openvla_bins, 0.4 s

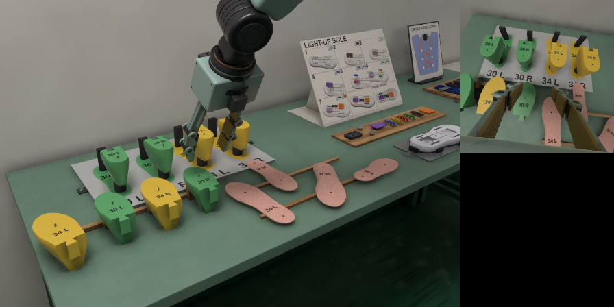R -55 -18 1002, -23 64 73, 84 -25 49, 82. Camera 570, 0 -89 -45

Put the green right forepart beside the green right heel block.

119 152 107 130 128 130 119
